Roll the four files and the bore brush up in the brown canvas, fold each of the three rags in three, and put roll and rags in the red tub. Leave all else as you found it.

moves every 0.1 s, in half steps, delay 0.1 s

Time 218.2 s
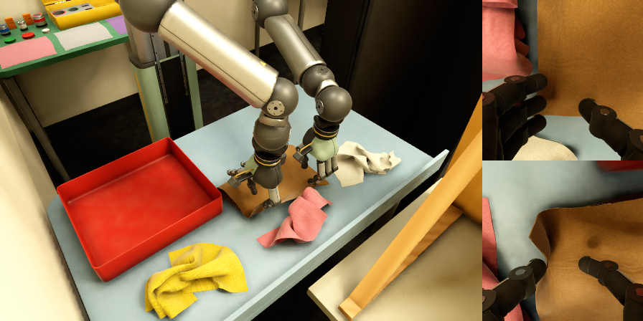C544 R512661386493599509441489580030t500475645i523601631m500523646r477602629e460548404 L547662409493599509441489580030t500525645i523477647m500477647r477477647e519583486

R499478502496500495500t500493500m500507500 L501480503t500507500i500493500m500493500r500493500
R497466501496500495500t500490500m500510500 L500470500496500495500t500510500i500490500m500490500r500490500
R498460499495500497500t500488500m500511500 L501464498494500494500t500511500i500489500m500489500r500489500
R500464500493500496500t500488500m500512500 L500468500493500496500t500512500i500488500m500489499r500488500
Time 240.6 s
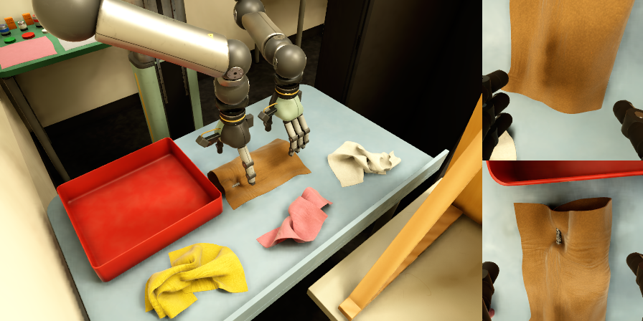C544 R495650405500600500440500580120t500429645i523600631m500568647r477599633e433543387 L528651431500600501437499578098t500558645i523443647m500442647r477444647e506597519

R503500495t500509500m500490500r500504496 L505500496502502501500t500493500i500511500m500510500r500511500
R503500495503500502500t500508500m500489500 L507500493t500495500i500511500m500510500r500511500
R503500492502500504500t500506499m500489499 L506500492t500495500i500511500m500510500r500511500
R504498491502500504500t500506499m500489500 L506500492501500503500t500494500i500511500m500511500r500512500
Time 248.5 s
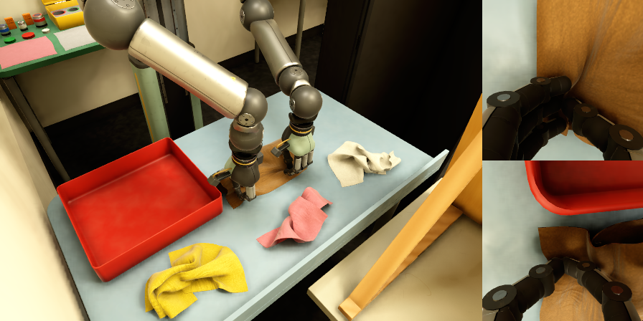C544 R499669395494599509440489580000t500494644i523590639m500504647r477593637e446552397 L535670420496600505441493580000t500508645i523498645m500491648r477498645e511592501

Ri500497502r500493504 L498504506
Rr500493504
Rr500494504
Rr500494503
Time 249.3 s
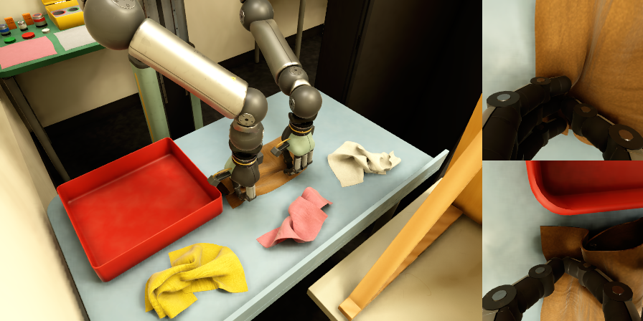C544 R499669394494599509440489579000t500494644i523587641m500505648r477585642e446552397 L535670420496600505441493580000t500508645i523498645m500491648r477498645e511592502

Rr500497501
Rr500495503
Rr500494503
hold
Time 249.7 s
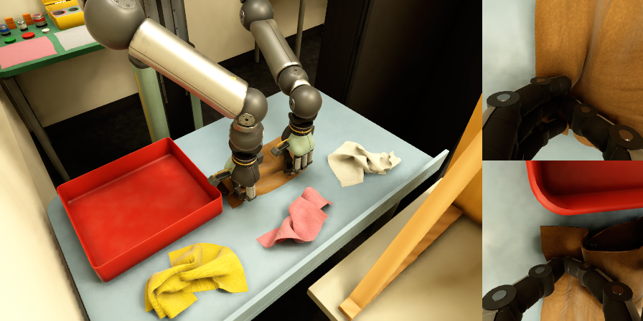C544 R499669394493599509440489579000t500493644i523587641m500505648r477583642e446552397 L535670420496600505441493580000t500508645i523498645m500491648r477498645e511592502

Rr500496502
Rr500495502
hold
hold
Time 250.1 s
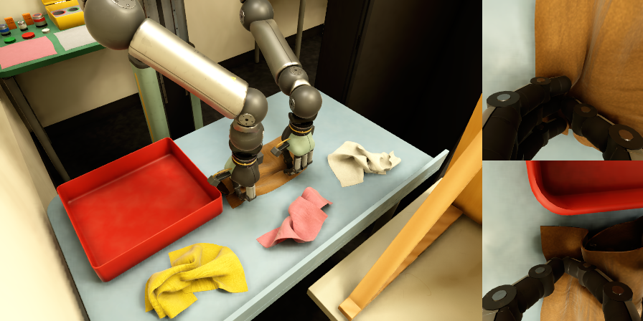C544 R499669395493599509440489579000t500493644i523587641m500505648r477582643e446552397 L535670420496600505441493580000t500508645i523498645m500491648r477498645e511592502

hold
R500498500 L499500504
R500494500 L501496503
R500488500 L502488501
R501480498 L502482497
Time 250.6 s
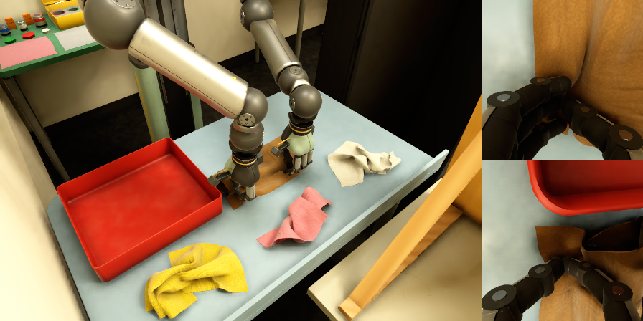C544 R499669394493599509440489579000t500493645i523587641m500505648r477581643e446552397 L535670421495600506441493580000t500507645i523498645m500491648r477498645e511592502

R501474498 L502476497
R500474500 L502474497
R502476501 L502476497
R502478501 L504478498
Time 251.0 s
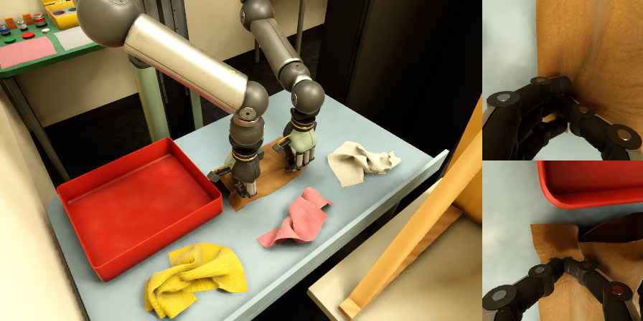C544 R499664394494599508440489580000t500493645i523587641m500505648r477578645e444550394 L536665420495600506440493580000t500505644i523498645m500490648r477499645e511592501

R500482500 L504482498
R500488500 L501488498
R499494502
hold
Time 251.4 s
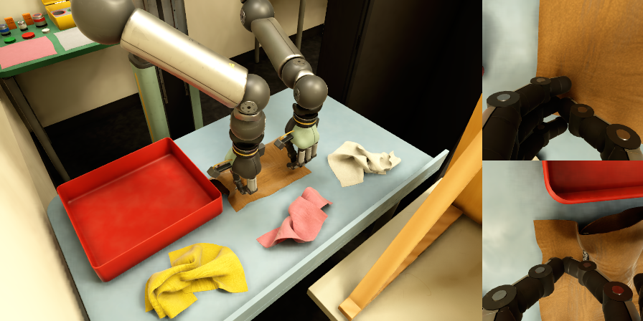C544 R500661393494599508440489580000t500493645i523587641m500505648r477578645e444548393 L537662419495600506440493580000t500504644i523498645m500491648r477499645e511592501

R498498503t500502500i500504497m500496498r500507497
Rt500501500i500507495r500512494
Rt500501499i500508494m500497497r500514492
Rr500512492
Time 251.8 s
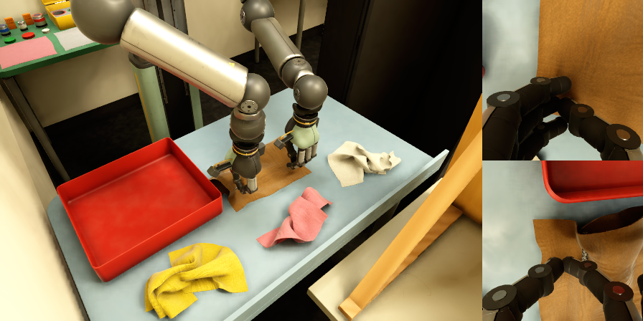C544 R500661394494599509440489580000t500493645i523590639m500506648r477584642e444548393 L537662419495600506440493580000t500504644i523498645m500491648r477499645e511592501

Ri500504497m500495497r500508494 Lt500501500i500498501m500505498r500498501
Rt500503498i500501500m500493497r500503498
Rt500503499i500498501r500499501
Rt500502499i500496502m500494498r500497502 Lt500499499
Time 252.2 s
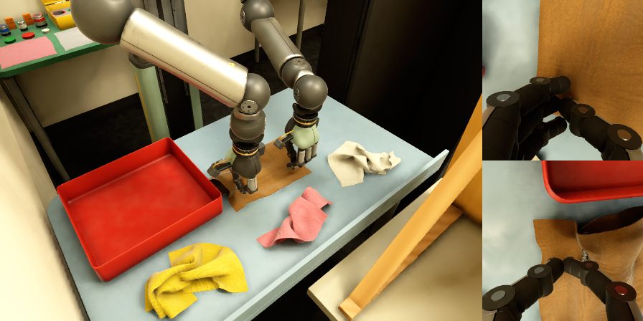C544 R500661394494599509440489580000t500493644i523596635m500507647r477595635e444548393 L537662419495600506440493580000t500506644i523497645m500491648r477498646e511592501

Rt500492503i500495503m500505502r500495503
Rt500474507i500491505m500526506r500490506
Rt500449506i500486508m500553504r500486508
Rt500441499i500485508m500552501r500485508
Rt500457496m500542495
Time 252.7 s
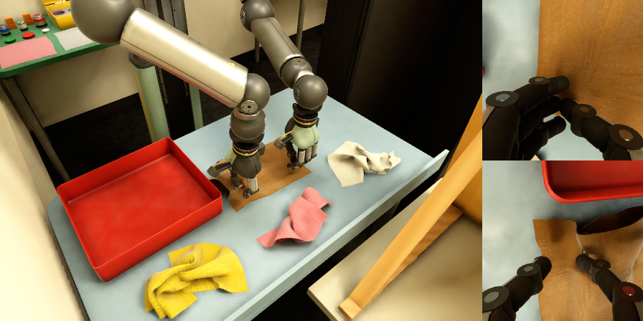C544 R500661394494599509440489580041t500472651i523585641m500530653r477585641e444548393 L537662419495600506440493580000t500506644i523497646m500492648r477498646e511592501

Rt500472493i500494503m500523494r500494503
Rt500487496i500497501m500513495
Rt500491497m500509496
Rt500496498m500507496
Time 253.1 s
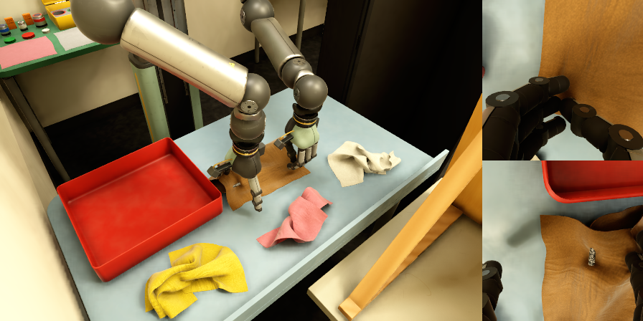C544 R500661394494599509440489580123t500428647i523575646m500570649r477575646e444548393 L537662419495600506440493580000t500506644i523497646m500492648r477498646e511592501

hold
Rm500504497
hold
Rm500500501
